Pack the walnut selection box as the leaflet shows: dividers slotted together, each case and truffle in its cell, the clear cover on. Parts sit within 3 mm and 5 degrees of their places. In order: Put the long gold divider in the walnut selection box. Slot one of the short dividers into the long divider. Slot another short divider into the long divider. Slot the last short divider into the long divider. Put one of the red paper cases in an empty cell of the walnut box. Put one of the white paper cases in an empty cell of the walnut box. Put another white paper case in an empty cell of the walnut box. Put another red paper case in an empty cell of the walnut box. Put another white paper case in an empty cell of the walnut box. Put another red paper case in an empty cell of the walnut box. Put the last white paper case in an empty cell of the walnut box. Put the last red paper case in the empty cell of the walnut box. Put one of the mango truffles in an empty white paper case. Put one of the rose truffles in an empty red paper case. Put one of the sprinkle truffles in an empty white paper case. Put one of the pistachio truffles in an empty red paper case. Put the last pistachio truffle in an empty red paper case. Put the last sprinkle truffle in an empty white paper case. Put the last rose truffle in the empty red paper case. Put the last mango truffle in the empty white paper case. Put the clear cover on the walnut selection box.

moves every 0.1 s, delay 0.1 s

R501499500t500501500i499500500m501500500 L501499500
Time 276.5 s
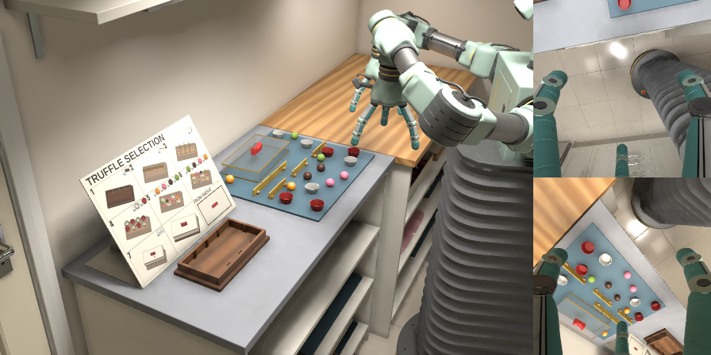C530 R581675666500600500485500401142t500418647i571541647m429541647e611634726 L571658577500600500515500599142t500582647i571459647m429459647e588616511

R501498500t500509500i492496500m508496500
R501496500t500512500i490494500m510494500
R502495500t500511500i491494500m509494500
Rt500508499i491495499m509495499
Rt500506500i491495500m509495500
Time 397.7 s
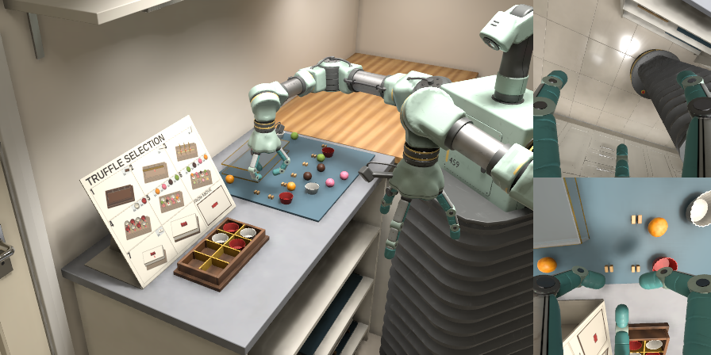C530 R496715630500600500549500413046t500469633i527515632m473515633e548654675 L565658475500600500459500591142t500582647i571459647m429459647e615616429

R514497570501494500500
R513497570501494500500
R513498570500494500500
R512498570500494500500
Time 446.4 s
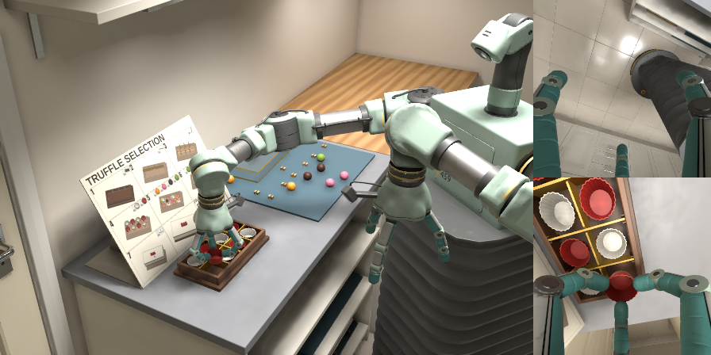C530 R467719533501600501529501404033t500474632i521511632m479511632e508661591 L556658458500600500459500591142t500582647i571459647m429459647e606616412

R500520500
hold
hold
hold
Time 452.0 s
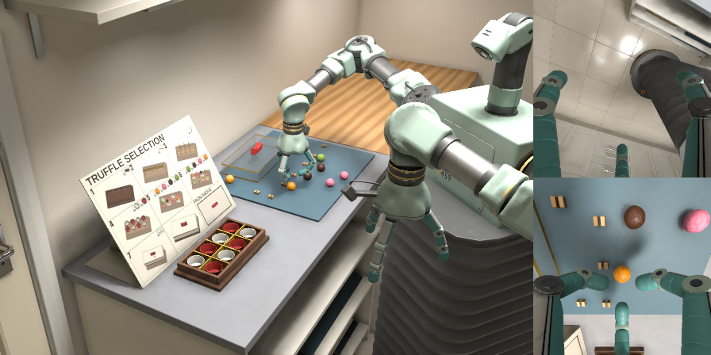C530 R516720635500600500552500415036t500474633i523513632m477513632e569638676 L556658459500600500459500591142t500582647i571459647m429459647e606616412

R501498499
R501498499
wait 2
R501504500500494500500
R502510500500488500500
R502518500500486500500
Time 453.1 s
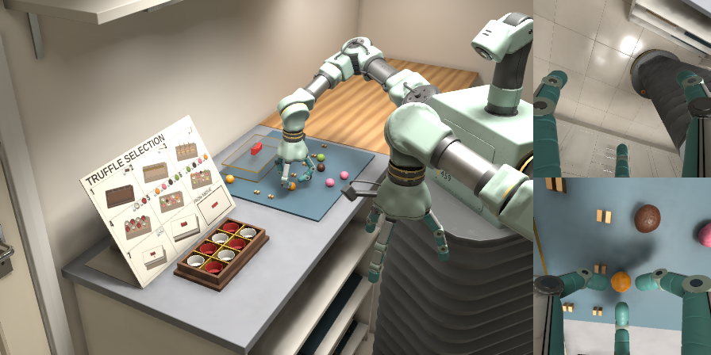C530 R517727634500600500565500424036t500474633i523513632m477513632e567640675 L556658459500600500459500591142t500582647i571459647m429459647e606616412

hold
hold
Rt500505500i497498500m503498500
Rt500506500i496498500m504498500
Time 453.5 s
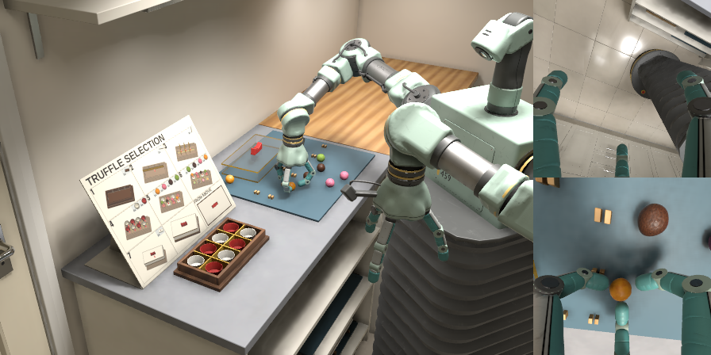C530 R517730635500600500566500425036t500474633i523513632m477513632e566641675 L556658459500600500459500591142t500582647i571459647m429459647e606616412

Ri496498500m504498500
Rt500503500i496498500m504498500
Rt500503500i496498500m504498500
Ri496498500m504498500
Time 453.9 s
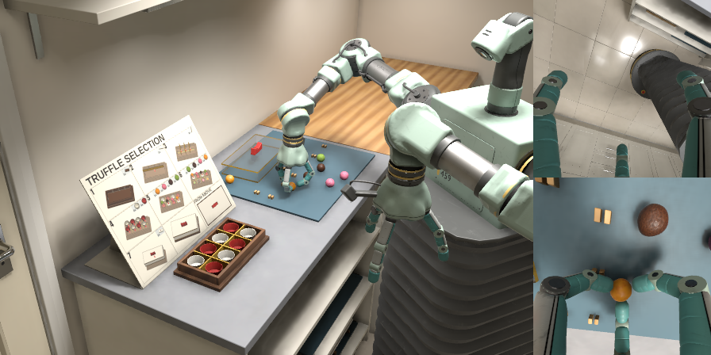C530 R517730635500600500566500425026t500479633i519511632m481511632e566641675 L556658459500600500459500591142t500582647i571459647m429459647e606616412

Rt500501500i496498500m502499500
Rt500498500i496498500m499500500
Rt500500499i499499499m502499499
Rt500503498i497498497m505497497
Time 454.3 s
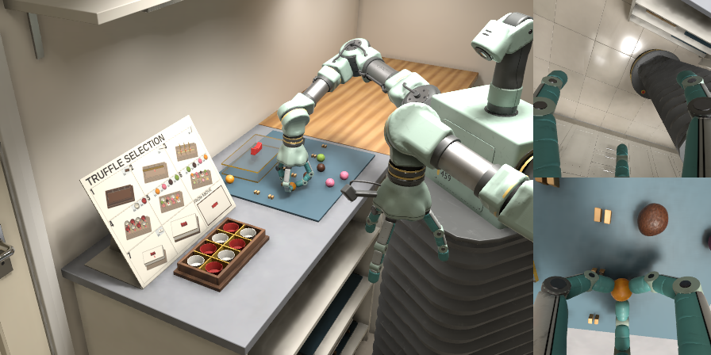C530 R517730634500600500566500425022t500480633i515509633m483510633e566641675 L556658459500600500459500591142t500582647i571459647m429459647e606616412

hold
Ri496498497
Rt500504498
hold
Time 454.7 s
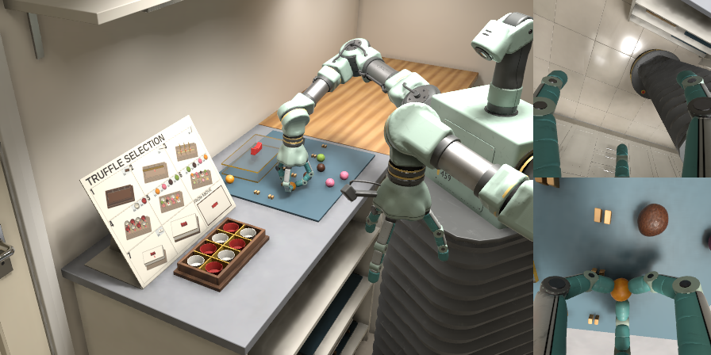C530 R517730635500600500566500425021t500481632i515508632m484510632e566641675 L556658459500600500459500591142t500582647i571459647m429459647e606616412

hold
R501491499
R501484499
R501473500
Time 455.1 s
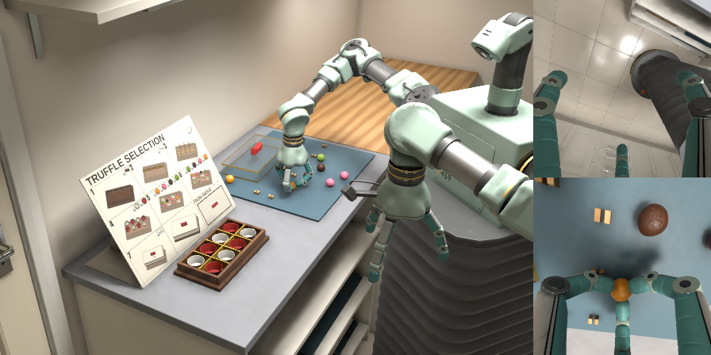C530 R517730634500600500566500425021t500481632i515508632m484510632e566641675 L556658459500600500459500591142t500582647i571459647m429459647e606616412

R501468500
R501474500
hold
R501494499
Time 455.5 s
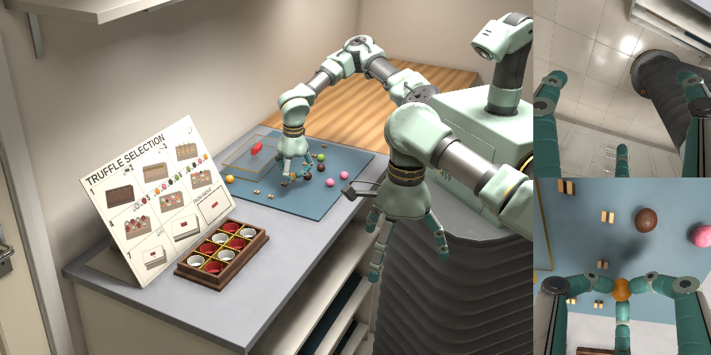C530 R517721635500600500566500425020t500481632i515508632m484510632e569638676 L556658459500600500459500591142t500582647i571459647m429459647e606616412

hold
hold
hold
R497493489500502500500
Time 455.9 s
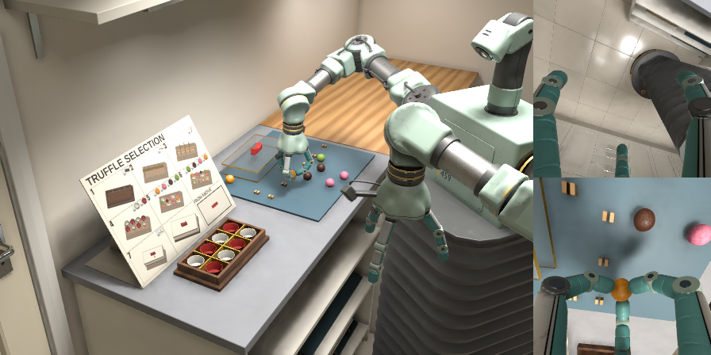C530 R517720634500600500566500425020t500481632i515508632m484510632e569638676 L556658459500600500459500591142t500582647i571459647m429459647e606616413

R491488477500505500500
R483486461500507500500
R477487450500509500500
R474490443500510500500
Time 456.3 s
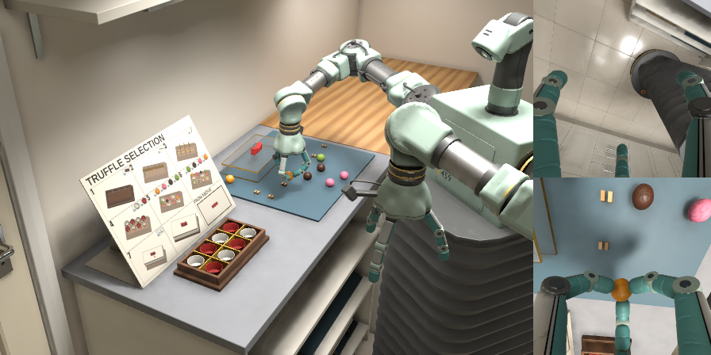C530 R513717627500600500562500422020t500481632i515508632m484510632e564641674 L556657459500600500459500591142t500582647i571459647m429459647e606616413

R473493440500511500500
R473495440500511500500
R474496439500511500500i495499498m504496498e445529457
R473496439500511501500e447524453
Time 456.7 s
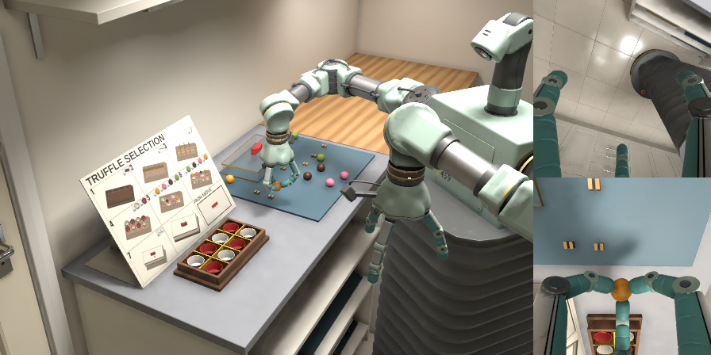C530 R504715607501600500552500415020t500481632i515508632m484510632e548652665 L556658459500600500459500591142t500582647i571459647m429459647e606616413

R473497439500511501500
R473498439500511501500
R473500440500511501500
R474504442500511500500
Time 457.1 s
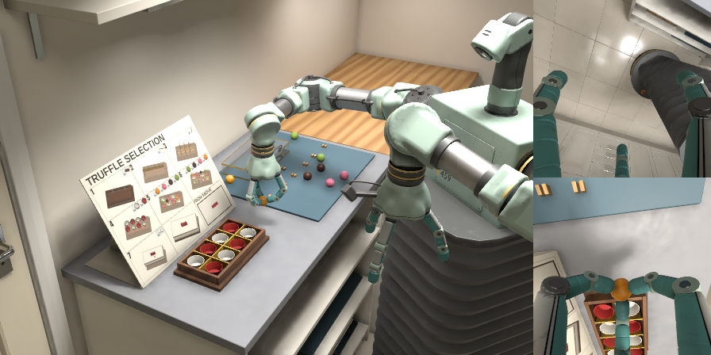C530 R494715587500600500541500409020t500481632i515509632m484510633e531660650 L556658459500600500459500591142t500582647i571459647m429459647e606616412

R476509446500510500500
R483517460500508500500
R490523475500505501500
R496525489500503501500
